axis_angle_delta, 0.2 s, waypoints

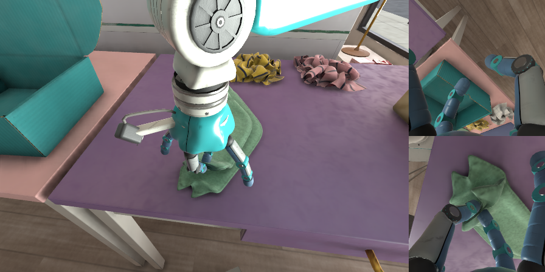R 321 -78 843, 2 -3 -100, 74 -68 3, 0, tips 0 -4 124, 75 0 122, 0 9 123, -76 0 122. L 267 266 1102, 1 1 -100, -94 33 -1, 30, tips 0 22 123, 95 0 110, 0 -21 123, -93 0 111. Base. Head -18 45. Camera 154 -25 1086, 67 -22 -71, -31 -95 0

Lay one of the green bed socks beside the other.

right position: 0.6 -0.7 1.4; rotation: 0.54 0.70 0.46 1.5; thumb: 0.0 2.6 -2.1; index: 0.1 0.0 0.0; middle: 0.0 -3.5 -2.8; ring: 0.0 0.0 0.0
left rotation: 0.07 -1.00 0.03 0.1; gripper: 3.0; index: 0.1 0.0 -0.2; middle: 0.0 0.0 0.0; ring: -0.3 0.0 -0.3
base: 0.0 0.0 0.0
head: 0.0 -0.1
